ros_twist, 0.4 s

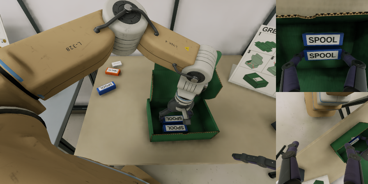R 297 -206 953, 10 25 -96, 6 97 26, 126, tips 0 -75 146, 0 74 147. L 398 53 833, -1 0 -100, -58 82 1, 92, tips 0 57 147, 0 -52 147. Base. Head 32 50. Camera 89 40 1340, 54 35 -77, 54 -84 0

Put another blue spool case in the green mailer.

right_twist: {linear: {x: 0.000, y: 0.000, z: 0.000}, angular: {x: 0.00, y: 0.00, z: 0.00}}
right_gripper: {position: 0.126}
right_thumb: {thumb_x: 0.000, thumb_y: 0.000, thumb_z: 0.000}
right_index: {index_x: 0.000, index_y: 0.000, index_z: 0.000}
left_twist: {linear: {x: 0.001, y: 0.001, z: -0.007}, angular: {x: 0.00, y: 0.00, z: 0.00}}
left_gripper: {position: 0.102}
left_thumb: {thumb_x: 0.000, thumb_y: 0.053, thumb_z: -0.001}
left_index: {index_x: 0.000, index_y: -0.071, index_z: 0.004}
cmd_vel: {linear: {x: 0.000, y: 0.000}, angular: {z: 0.000}}
head: {pan: 0.00, tilt: 0.00}
